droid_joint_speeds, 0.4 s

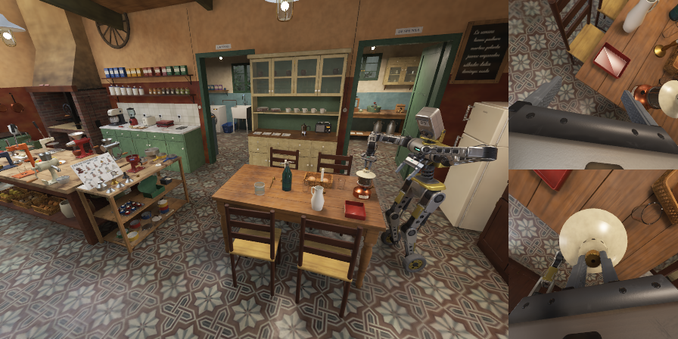R joints 99 17 -95 78 -81 90 -154, 495 -49 289, 0 0 -100, 57 -82 0, 25. L joints -15 119 26 118 97 -59 43, 457 319 398, 53 0 -85, -1 -100 0, 110. Torso joints 459. Base. Camera 1535 1621 1084, -2 -91 -41, -100 4 -3

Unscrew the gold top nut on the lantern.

[0.00, 0.00, 0.00, 0.00, 0.00, 0.00, -0.06, 0.65, 0.00, 0.00, 0.00, 0.00, 0.00, 0.00, 0.00, 0.00, 0.000, 0.000, 0.000, 0.000]
